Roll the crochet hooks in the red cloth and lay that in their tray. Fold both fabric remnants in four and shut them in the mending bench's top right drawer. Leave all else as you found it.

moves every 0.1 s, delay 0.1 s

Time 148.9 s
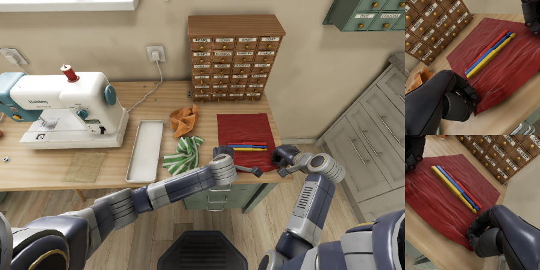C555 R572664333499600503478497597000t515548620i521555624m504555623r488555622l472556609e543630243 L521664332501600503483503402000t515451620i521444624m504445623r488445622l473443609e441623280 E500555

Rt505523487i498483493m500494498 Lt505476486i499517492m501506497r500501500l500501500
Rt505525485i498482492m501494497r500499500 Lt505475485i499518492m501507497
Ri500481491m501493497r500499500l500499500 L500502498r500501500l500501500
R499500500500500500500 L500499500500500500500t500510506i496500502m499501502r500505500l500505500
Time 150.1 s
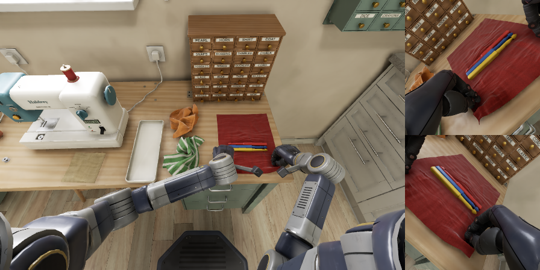C555 R572664333499600503478497597000t513550621i522551625m504554625r488549622l472551609e542630243 L521664332501600503483504402000t514443621i524448626m504451626r488453622l472451609e441623280 E500555

Rt502498503i499495499m500495500r500499499
Rm501493499
Rt504509496i498489496m501494497 Lm503511494
Rt505526487i497480491m501489494
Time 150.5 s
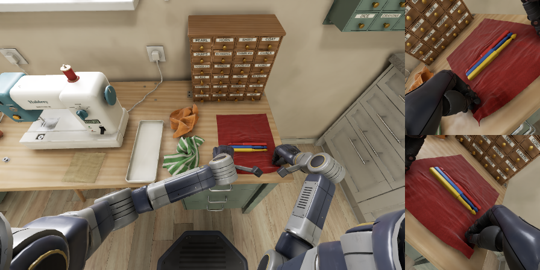C555 R572663333499600504478496597000t513548624i522552626m503552627r488547621l472549609e542630243 L521664332501600503483503402000t512440619i522451625m502453625r488453622l472451609e441623280 E500555

Rt508537478i496473487m502486492
Rt508535479
Ri496477488
Rm504487494
hold
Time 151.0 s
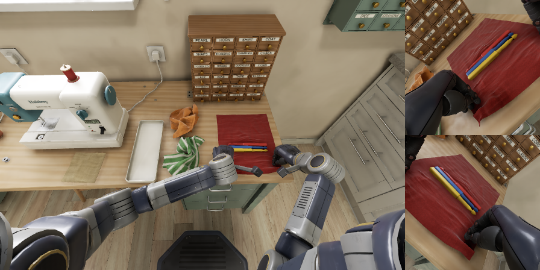C555 R572664333499600503478497597000t513554622i522548625m502550626r488547621l472549609e542630243 L521664332501600503483503402000t513440619i522451625m503453625r488453622l472451609e441623280 E500555

Rt508532480
Rm504487493
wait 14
R500500499 L500500499
R500498499 L500498499
R500497499 L500496499
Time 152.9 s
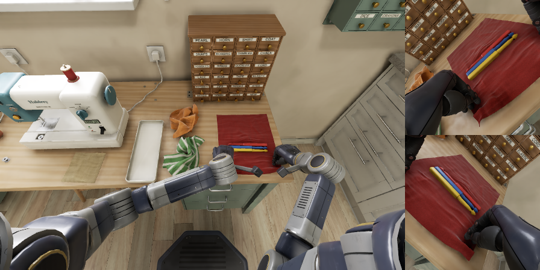C555 R572664333499600503478497597000t513555622i522548625m502549626r488547621l472549609e543630243 L521664332501600503483503402000t513439619i522451625m503453625r488453622l472451609e441623280 E500555

R499495499 L500495500
R499494499 L500494500
R499494499 L500494500
R500494499t502491504i500500499m502501500r500502500 L500494500
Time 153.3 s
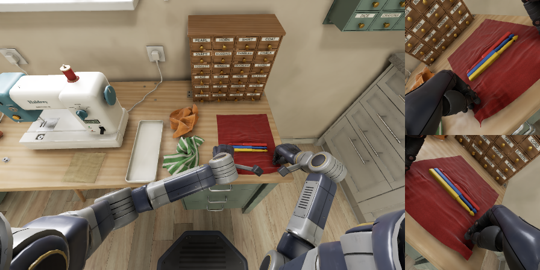C555 R572662333499600503478497597000t513555622i522548625m502549626r488547621l472549609e544630243 L521662332501600503483503402000t513439619i522451625m503453625r488453622l472451609e441623280 E500555

R500495500t502488504i500503500m502502500r500504500l500503500 L499495500t502517506i499499500m501497500r500496500l500496500
R499496500t501489503 L499496499t501518506i500499499
R499496499t500489503i500501500 L499497499i500500498m500497500
R499497499t499489502 L499497500
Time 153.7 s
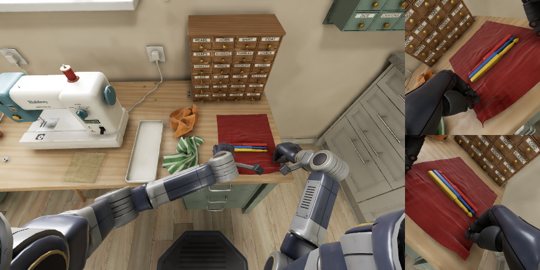C555 R572660333499600503478497597000t514553622i522551625m503551626r488550621l472551609e546631242 L521660332501600503483503402000t514442620i522449626m504451625r488450622l472448609e441623280 E500555

Rt499492501i501500500m500499499 Lt499513504i500501499m500499500
L500499499t499512504i501501500m500499500
Lt498512504i501500501
Rt498493502i501501501 Li501500501
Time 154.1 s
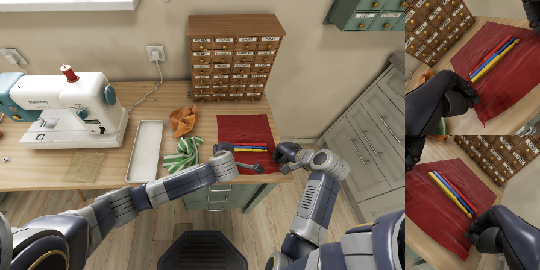C555 R572659333499600503478497597000t514552621i523549624m503550625r488551621l472552609e546631242 L521660333501600503483503402000t514442619i523451624m503451625r488449622l472447609e441622281 E500555

Lt497512503
Rt497493501i501502501 Li501499501
Ri501502501 Li501499501
Lt497510503i502499501m499499501
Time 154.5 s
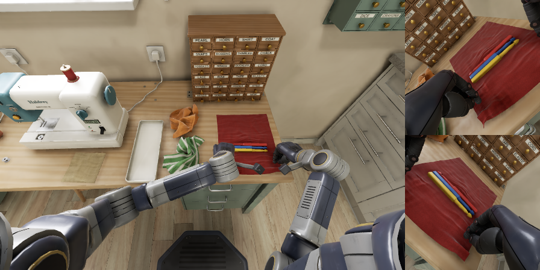C555 R572659333499600503478497597000t514551620i524549625m503550625r488551621l472552609e546631242 L521660332501600503483503402000t514444619i524452624m503452624r488449622l472447609e441622281 E500555

Lt496514504i502493502m499500499r500501499
Ri502503501 Lt493531507i500472504m501508486r501509491l502504498
Rt496493502m500501501 Lt495546507i498455502m502510468r503516473l508514485
Rt496493501 Lt494557503i496456499m501504460r503512455l509518466
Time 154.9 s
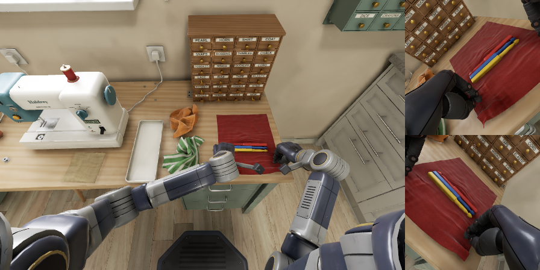C555 R572660333499600503478497597000t514550620i524549625m503550625r488551621l472552609e546631242 L521660332501600503483503402000t515450621i526443627m504454621r488452619l473448609e441622281 E500555

Ri501503501 Lt497539499i496470496m500497469r501502459l504509460
Lt501525496i497484496m500494483r499495477l499500471
Lt503512497i496493497m500497493r499497492l499497487
Li495497499m501499497l500499496
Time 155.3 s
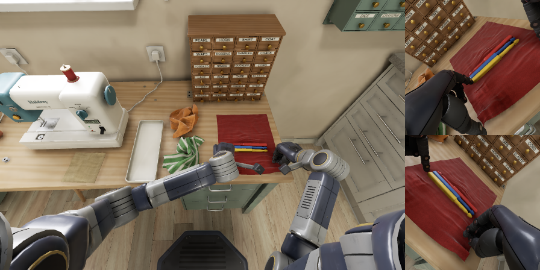C555 R572660333499600503478497597000t514549619i526551626m503549625r488551621l472552609e546631242 L521660332501600503483503402064t510506624i522397625m505458578r491462570l480463567e441622281 E500555

Lt502503499r500500498l501500498
Li497498499r500499499l500500498
Rt495495502i501500500m499502501l500501500 Lt501495502i498504501r500498498l500499497
R500499500499500500500t495491503i500503501m499505501r500503501l500504500 L499499501t501495502r500499499l500500499
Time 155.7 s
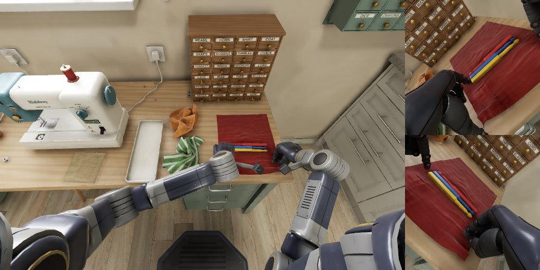C555 R572660333499600503478497597000t514548619i526552626m503549625r488551621l472552609e546631242 L521660332501600503483503402072t513513622i517394624m506457575r490461567l479462562e441622281 E500555

R500499501499501500500t495486503i500506501m499508501r500506500l500506500 L498499502499499500500t501490501r500499499l500499498
R499499502499501500500t496476502i498516500m500516501r500514500l500514500 L498499502t501493501i500507501
R499499502499501499500t499491501i499507500m501506500r500505500l501505500 L499499501499499500500t501491500i500511500m500500499
R499499502498501499500t501490501i499512500m501510500r500510500l500508500 L499499502499499501500t501495500i499505500
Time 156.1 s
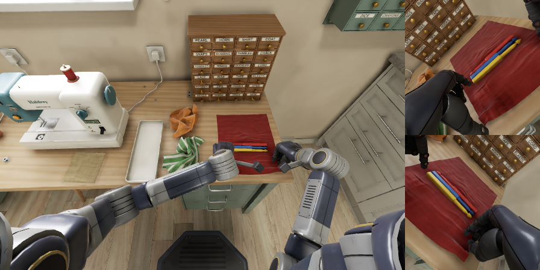C555 R572659334499600501479498598008t510534622i526558628m502557626r488557621l472560609e550631242 L521659333501600502484502401060t514503624i516400625m506457575r490460566l479461560e441622281 E500555

R499499502t502498501i499504499m501504499r500504500l500504500 L498499502499499501500t500491500i499506500
R500499501499502500500t503490501i499510499m500512500r500513500l500510500e506500501 L498499502499499500500t500495500i499505500
R500499501499502500500t502484501i499516499m500516500r500514500l501517500e504500502 L499499502499499500500t500495500i500504500
Rt502483500i498517499m500516500r500518500l500516500 Lt500496500i500504500
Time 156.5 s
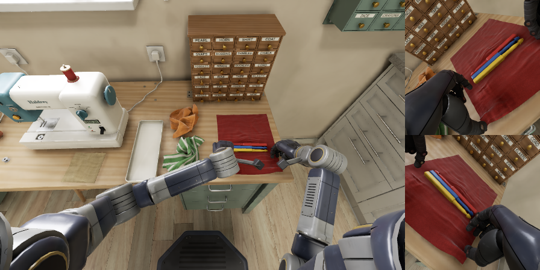C555 R572659335500600499480501598028t512525623i524568626m503567626r488567622l472568609e554631242 L520659334500600500485500401046t515495624i515410626m506456574r490460566l479461559e442622282 E500555

Rt501489500m501511499l501510500 Lt501500500i501500500
Rt501495500r500506500l500505500 Lt501495500i501505500m501500499r500500499
R499499499i499501500l500503500 Lt500499500i500503500m501500500r499500500
Rt501500500 Lt500495500i500505500
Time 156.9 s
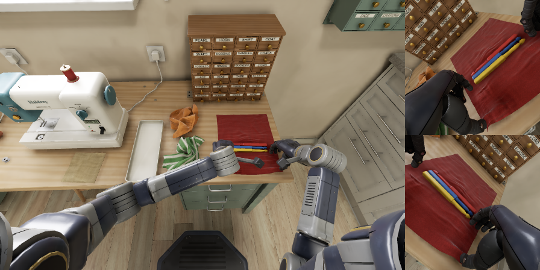C555 R572659335500600498481501598060t513509624i522585625m504584625r488585622l473585610e555631242 L520659335500600500486500401042t516492624i515413626m506456574r490460566l479461559e442621283 E500555

Ri499499500 Lt500488499i500511499m500500497r500500497l500500498
Lt500501500i500499500m499500500r501500500l500500501
Lm500500501r500500501l500500501
Rt501500501 Lm500500502r500500502
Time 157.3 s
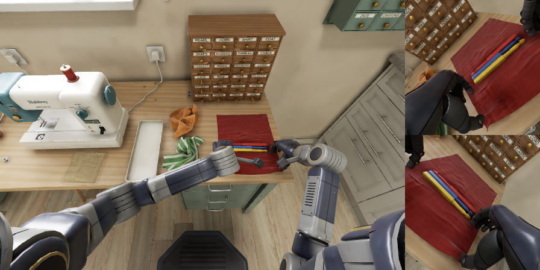C555 R572659335500600498481501598060t514509624i521584625m504584625r488585622l472587610e555631242 L520659335500600500486500401030t515484624i515422625m506456572r490460564l478461558e442621283 E500555

Li500498500
R499500499 L499500499
R499503499 L499504499
R499507499 L499507499
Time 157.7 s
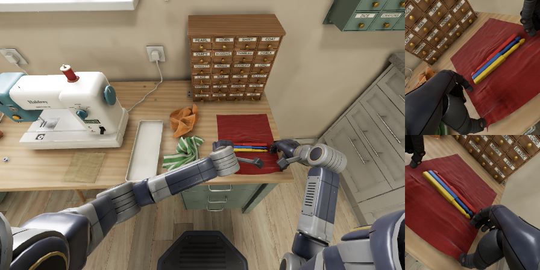C555 R572659335500600498481501598060t515509625i521584625m504584625r488585622l472587610e555631242 L520659335500600500486500401040t515491624i515416626m506456574r490460566l478461560e442621283 E500555

R500508499 L499508499
R500507498 L499507499
R499504499 L499504499
R499501499
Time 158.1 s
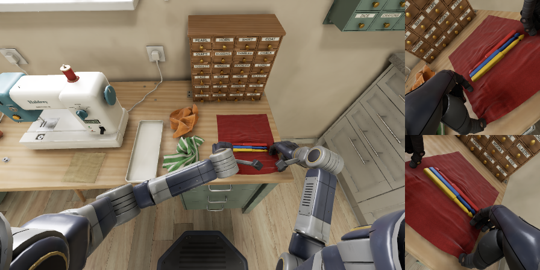C555 R572663335500600498481501598060t515509625i521584625m504584625r488585622l472587610e552631242 L520663335500600500486500401040t515491624i515416626m506456574r490460566l478461560e442622282 E500555

hold
hold
R499500499
R499501499 L500501499
R499502499 L500502499
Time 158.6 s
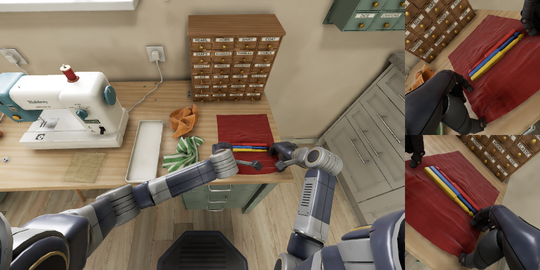C555 R572663335500600499481501598060t515509625i521584625m504584625r488585622l472587610e552631242 L520663335500600500486500401040t515491624i515416626m506456574r490460566l478461560e442622282 E500555

R500503499 L499503499
R500503499 L499503499
R500504499i500501500 L499503499
L499504500
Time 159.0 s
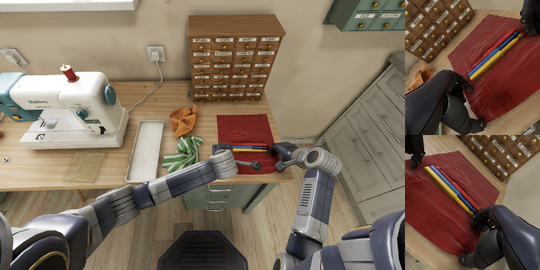C555 R572664335500600499481501598060t515509625i521584625m504584625r488585622l472587610e551631242 L520664335500600500485500401040t516491624i515416626m506456574r490460566l478461560e442622281 E500555

R500503499m500501501
Lt499500500
L499503499
hold
Ri499501500
Rm499501501
R500502499 Lt499499500
Ri500501500m499502501
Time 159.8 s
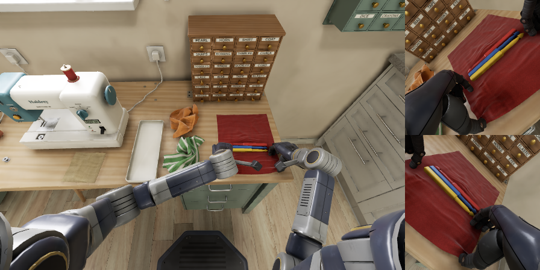C555 R572664336500600500481500598060t515509625i521584625m504584625r488585622l472587610e551631242 L520664335500600500485500401040t515491624i515416625m506456574r490460566l478461560e442622282 E500555

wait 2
Rt500499500m500501501r500498500l500498500 Li499500500
Rt500506499i500496500m500498500r500494500l500494500 Lt500492500i500507500m500500499r500500499l501500499
R500503499t501513499i500492500m500497500 Lt501485499i501514499m500500497r500500497l501500497
Rt501518498i500490500m500495500r500496500l500496499 Lt501481498i502518498
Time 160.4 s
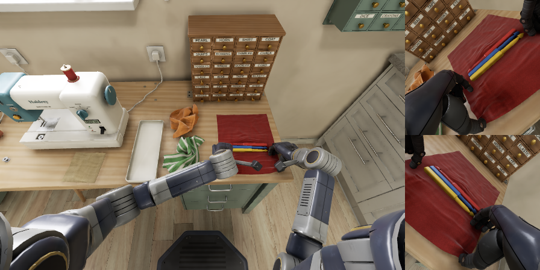C555 R572664336500600500481500598059t515510625i521584625m504583625r488582622l472584610e551631242 L520664335500600500485500401039t515490624i515416625m506456574r490460566l479461560e442622282 E500555

Rt501514498i500490499m500493499r500495500l500496500 Lt501484498i502516498m500500497r500500497l501500497
Rt500506499m500493500r500494500l500494500 Lt500491499i500508499m500500497r500500497l501500497
Rt499500500r500494500 Lt500498500l500500498
Rt499496501i500499500m500499500r500499500l500499500 Lt500504501i499497501m500501500r500499500l501500500
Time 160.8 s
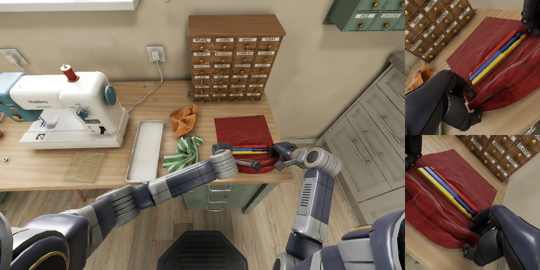C555 R572664336500600500481500598034t516527623i521575625m504576624r488575622l472577609e551631242 L520664335500600500485500401011t516472622i517434624m506456570r490460562l479461556e442622281 E500555

Rt499491502i500503501m500503501r500504500l500504500 Lt500511502i499490502m500500502r500500503l500500502
Rt499489501i500505501m500505501r500507500l500507500 Lt499514502i499486502m500499504r500500504
Rt500491501i500506501 L499502499t499513501i499486501r499499503l500500502
Rt500494500i500506501m500504501 Lt499511500i499489500m500500503r500500502l500500502
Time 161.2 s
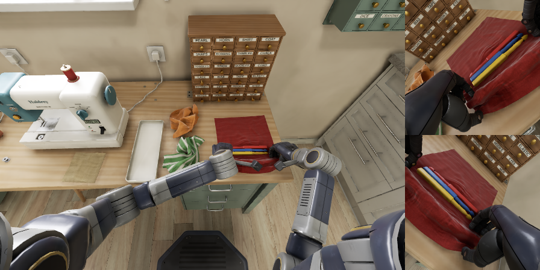C555 R572664335500600499481501598042t515519624i521575625m504576625r488577622l472579610e551631242 L520664335500600500485500401021t515479624i516428625m506456571r490460564l479461557e442622282 E500555

Ri500506501m500504501 Lt500508500i499492500
R500503499t500499500 Lr500500501l500500502
Rt500502500i501503500m500501501r500499500l500499500 Lt501498500i500499500l500500501
L500503499t501489500i501508500m500500499r500500499
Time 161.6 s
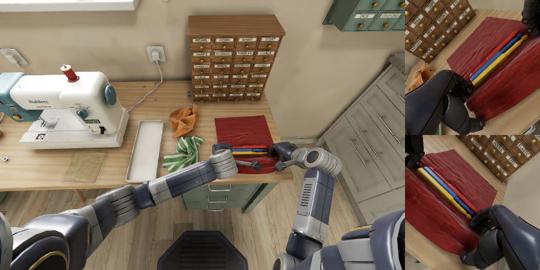C555 R572664336500600500481500598051t515514624i521578626m504580625r488580622l472582609e551631242 L520664335500600500485500401036t514489624i515419625m506456574r490460566l479461559e442622282 E500555

Rt500505500i500498500r500494500l500494500 Lt501482498i501515498m500500497r500500497l500500497
Rt500508499i500495500m500498500 Lt502479497i502519497l501500497
Rt501513498i499492499m500497499r500495500l500495500 Lt502482497i502515497m500500497r500500497
R500502498t501514497i500490498m500495499r500497500l500497500 Lt501492499i501506500m500500497r500500497l501499498
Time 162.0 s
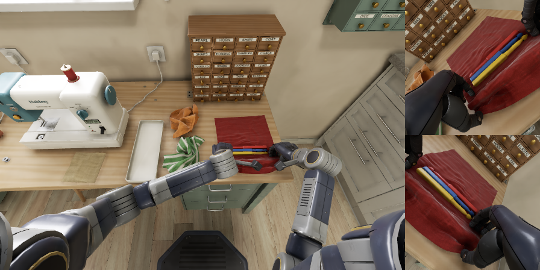C555 R572664336500600500481500598045t515518624i521578625m504579625r488575622l472577609e551631242 L520664335500600500486500401015t515474623i516432624m506456572r490460563l479461557e442622282 E500555

R500502498t501509499i500492499r500497500l500497500 L500502499t499499501i499499501m500500497l501500498
R500502498t500501500m500497500r500496500l500496500 Lt499503502m500500497r500500497l500500498
R500502499t499497501i500499501m500498501r500496500l500496500 Li499496502m500500497l500500498
R500503499t499496501m500498501r500496500l501496500 L499503499m500499498r500499499l500499499
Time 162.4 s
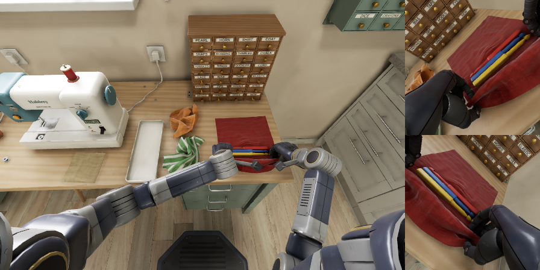C555 R572664335500600499481501598026t516531622i521570624m504574624r488571622l472573609e551631242 L520664335500600500486500401004t516466622i516438623m506456568r490460560l479460555e442622281 E500555

Rt499497501 Lt499504501m500499500l500499500
R500503498t500496501i500502501m500500501r500501500l500501500 L499503499t499507501i499494501m500500502r500499501l500500501
Rt500494501i500504501m500502501r500506500l500506500 Lt499511501i499490501m500502504r500500504l500500503
Rt500493501i500505501m500503501r500508500l500508500 Lt500514501i499488501m500500503r500501504l500500503
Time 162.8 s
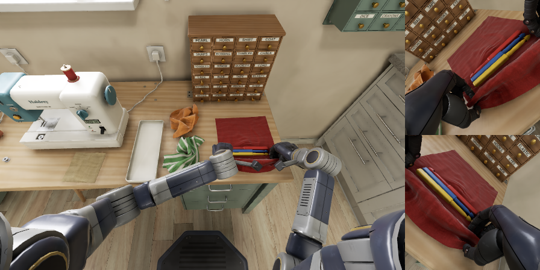C555 R572664336500600500481500598030t515526624i521569625m504572625r488567622l473569609e551631242 L520664335500600500485500401006t516467623i516437624m507456567r491459560l479460554e442622282 E500555

R500503499t500494500i500506500 Lt500513501i499489501m500500502l500500503
Rt500495500i500506500 Lt500511501i499491501m500499505r499500502
Rt500496500i500506500m500503500 L499503499t500508501i499492501r500500502l500500502
Rm500503501 Lt500507501r500500502
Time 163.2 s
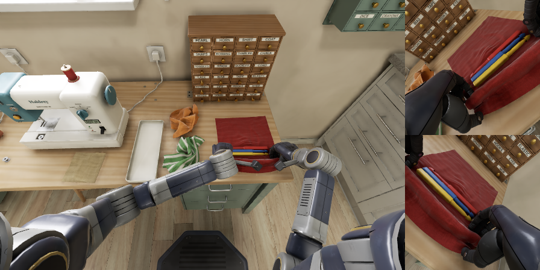C555 R572664336500600499481501598039t515519624i521573625m504573625r488575622l473577610e551631242 L520664335500600500485500401023t515479624i515427625m507456571r490460564l478460558e442622282 E500555

R500502499t500500501i500502501m500502501r500497500l500497500 Lt500500501i500498501l501501501
Rt500507499i500498500m500499500r500494500l500494500 Lt501491499i501507499m500500499
Rt501514498i500494500m500497500 L499503499t501484498i501513498m500500497r500500497l500500498
Rt501518496i500491498m500495499 Lt501480496i502518496l500500497
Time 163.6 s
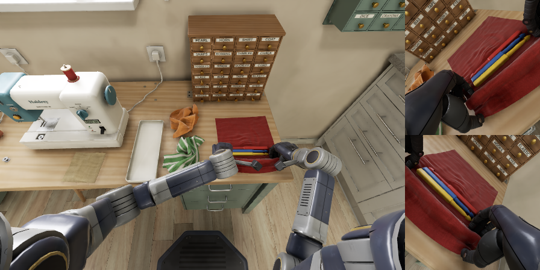C555 R572664336500600499481501598040t515519624i521575625m504574625r488573622l472574610e551631242 L520664335500600500485500401026t515482624i515425625m507456574r490460566l479461559e442622282 E500555

Ri500492499m500495499r500498500l500498500 L500502499t501484497i501513497m500500497r500500497
Ri500494499m500496499r500497500l500497500 Lt501492499i501506499m500500497r500500497l501499498
R500502498t500499501i500498501m500498501r500496500l500496500 L500501499t500500501i500499501m500500497r500500497l501499498
Rt500496502i500500501r500496500 Lt499503502i499497502m500500497r500500497l500500498
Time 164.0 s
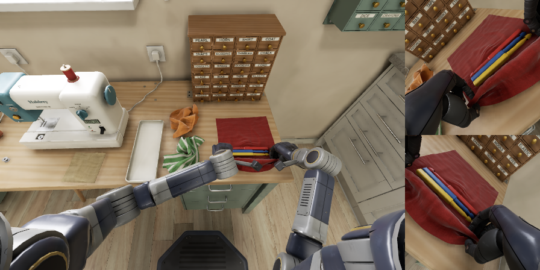C555 R572664335500600499481501598016t516536621i521566624m504568624r488568622l472570610e551631242 L520664335500600500486500401000t516462621i517442622m507456570r490460562l479460556e442622281 E500555

Rt499495502l500497500 L499502499t499505502i499497502m500500497r500499497l500500498
Rt499496502m500499501r500497500l500497500 L499503499i499496502r499499499
R500503499t500497501 Li499497501m499500500r499498500
Rt500497501 Lm500500502r500499502l500500501
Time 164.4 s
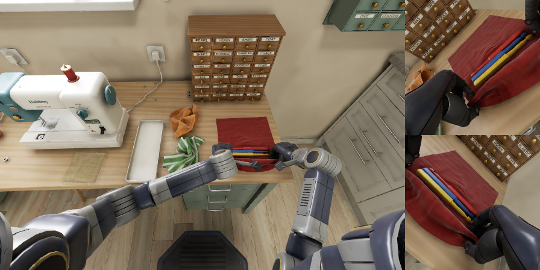C555 R572664335500600499481501598021t515531623i521566625m504567625r488564622l472565610e551631242 L520664335500600500485500401000t516463622i516441623m507456566r490460559l479459553e442622281 E500555

Rr500499500 Lt500504502i499496502m500500502
Rt500497501i500502501m500501501r500502500l500502500 Lt499507502i499494502m500500502r500500502l501501502
Rt500495501i500503501m500503501r500506500l500505500 Lt499511502i499491502m500501504r500500502l500501504
Rt500494501i500504501m500504501r500508500l500507500 Lt499512501i499489501m500501504l500501504
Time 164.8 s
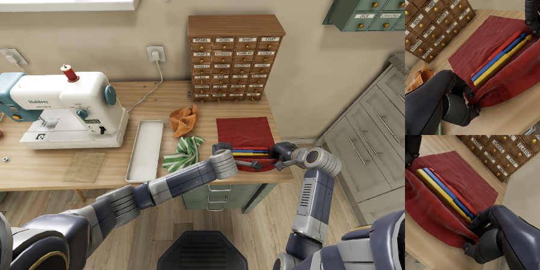C555 R572664336500600499481501598022t515529624i521566625m504566625r488564622l472566610e551631242 L520664335500600500485501401002t516464623i516440624m506456569r490459561l479460555e442622282 E500555

R500503499t500494500 Lt500512501i499490501m500501504r500500502l500501504
Rt500494500i500505500m500504500 L499503499t500511501i499491501m500500502r500500502l500500502
Lt500510501i499492501m500499502
R500502499i500505501m500504501 Lt500508501i499493501r500500502
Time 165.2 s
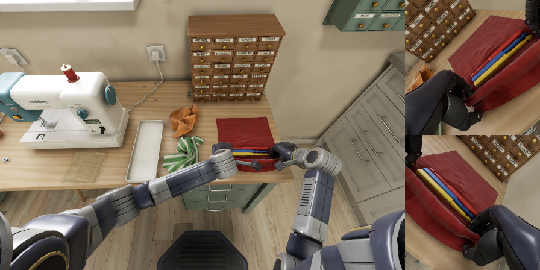C555 R572664336500600499481501598030t515524624i521568625m504569625r488571622l472572610e551631242 L520664335500600500485500401016t515475624i515432625m507457573r490459564l478461559e442622282 E500555

Rt500500501i500503501m500502501r500496500l500497500 Lt500501501i500497501r500501502
Rt500508499i500498500m500499500r500494500l500495500 L500503498t501492499i501505499m500500499r500501501l501500499
Rt501515497i500494499m500497499r500495500 Lt501485497i501512497m500500497r500500497l501500497
Rt501518495i500492498m500495499 L499503499t502481496i502517496
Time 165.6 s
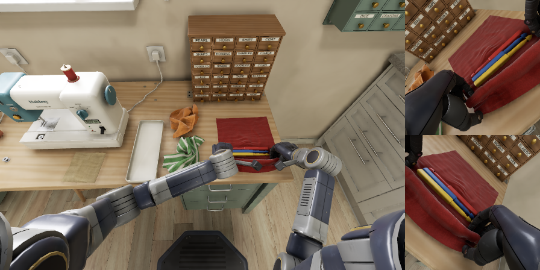C555 R572664336500600499481501598028t515527624i521569625m504570625r488566622l472568610e551631242 L520664335500600500485500401016t515475624i516432625m507456573r490460565l479461559e442622282 E500555

R500503499t501512497i500493499r500498500l500498500 Lm500500497l501500497
Rt501507498i500495499m500496500r500498500l500498500 Lt501491498i501507499m500500497r500500497l501500498
Rt500501500r500497500l500497500 L500501499t500497500i500502500m500500497l500500498
Rt500498502i500499501r500497500 L500502499t499500501i499500501m500500497r499500497l500500498
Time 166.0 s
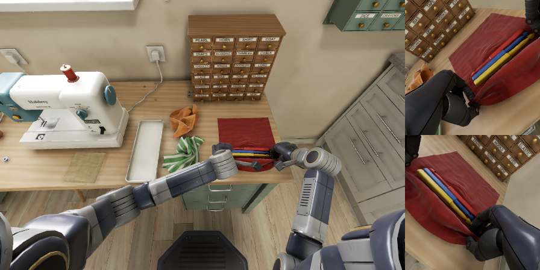C555 R572664335500600499481501598006t516542620i521561623m504564624r488564622l472566610e551631242 L520664335500600500486500401000t517460621i517444622m507456569r491459561l479461556e442622281 E500555

Rt499495502i500501501m500500501r500497500l501497500 Lt499502501i499498501m500500497r499500497l500500498
R500503499t499494502 L500503499t499503501i499497501m500500497r500499498l500499498
Rt499495502m500500501r500498500l500497500 Lt499503502i499497502l500499499
Rt500496501i500502501 Lt499504502i499496502m500500501r500499501l500499501
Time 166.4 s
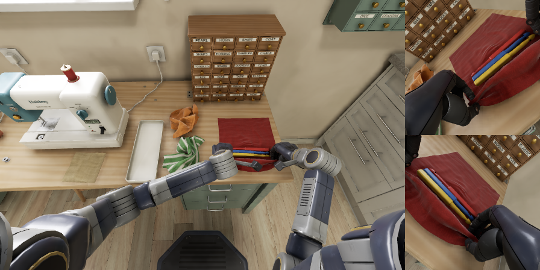C555 R572664336500600499481501598010t516537622i521560624m504563624r488560622l473562610e551631242 L520664335500600500486500401000t516461622i516444623m507456566r490459558l479460553e442622281 E500555

Rt500497501 L499504499t499505502i499495502l500500501
Rt500496501i500503501m500501501r500501500l500502500 L499504499t499506501i499494501m499499503r500500503l500500502
Rt500494501i500504501m500502501r500505500l500505500 Lt499509502i499492502m499499504r500501504l500500503
R500503499t500493501i500505501m500503501r500506500l500507500 L499503499t499510502i499492502m500500504r500500504l500500503
Ri500505501r500505500 Lt500511502i499492502m500500504r500499503l500500503
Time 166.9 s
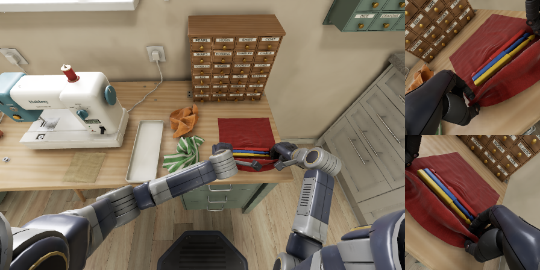C555 R572664336500600499481501598013t515534623i521561624m504563624r488561622l472563610e551631242 L520664335500600500485500401000t515462623i516442624m506456568r490459561l478460555e442622282 E500555

Rt499494501i500505501 Lt500510502i499492502r500500502
R500502499t499495502i500505502m500503502 Lt500509501i499492501m500500502r500500502
Rt499495502i500505502 L499503498t500509501i499492501m500500502l500501501
Ri501505501m499503501 Li498493501r500501501
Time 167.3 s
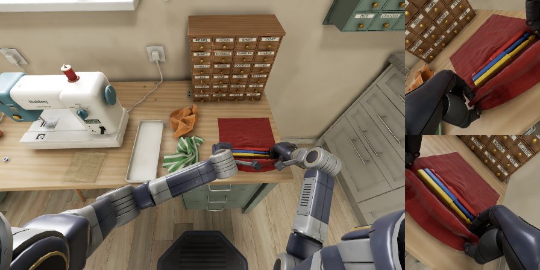C555 R572664336500600499481501598020t515529624i521564625m504564625r488566622l472568610e551631243 L520664335500600500485500401008t515469624i516437625m506456572r490459565l478460558e442622282 E500555

Ri501504501 Lm500501501r500501501
L500503499t500501500i500498500l501501501
Ri500503501m500502501 Lt500492499i501505499m500500499r500500499l501500500
Rt500498500 Lt501486497i502511497m500500497r500500497l501500497
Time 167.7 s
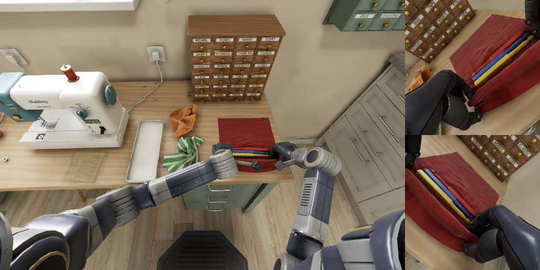C555 R572664336500600499481501598023t515528625i521566626m504566625r488566622l472568610e552631242 L520664335500600500485500401014t515474624i515434625m506457574r490460566l478461559e442622282 E500555

Rm500501501 Lt501481495i502515495l501500497
Lm500500497r500500497l501500497
Lt500496499i500502500m500500497r500500497l501500498
Lt500501501i500499501m500500497l500500498
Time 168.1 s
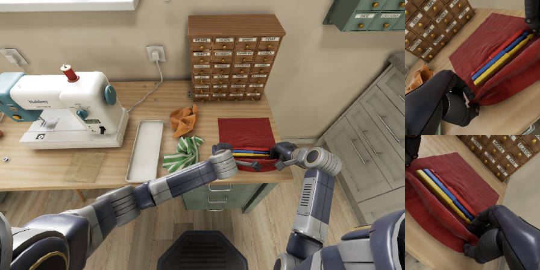C555 R572664336500600499481501598024t515527625i521566626m504566626r488566622l472568610e551631242 L520665335500600500486500401000t516461621i517445622m507456571r490460563l479461556e442622282 E500555

Rt500502500i500499500m501500500r500496500l500496500 Lt500500501i500500501m500500497r500500497l500500498
R500503499t501509498i500495499m500497499r500494500l500494500 Lt501495499i501504499m500500497l500500498
R500502499t501515496i500492498m500496499 L499502499t500498500i500502500m500500497r500500497l500499498
Rt502518494i499490497m500495498r500497500l501496500 Lt500500501i500500501m500500497r499499498
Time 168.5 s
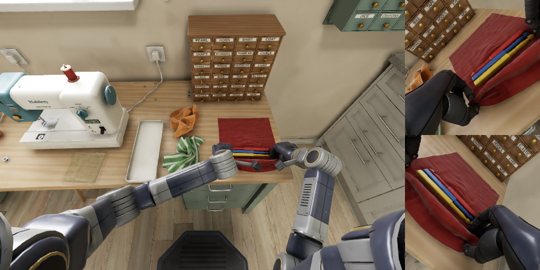C555 R572664336500600499481501598021t515529624i521565625m504565625r488563622l472565610e551631242 L520664335500600500486500401000t516461622i517444623m507456567r491460560l479461554e442622281 E500555

Rt501512496m500496499r500498500 Lt500499500i500501500m500499498l500499499
Rr500498500 L499502499t500495499i500505499m500499498r500498499l500499499
Rm500498500l500499500 L499502499t500497499i500503499
R500501499t500504499i500496499r500498500l500498500 Lt500499500i500501500l500499499
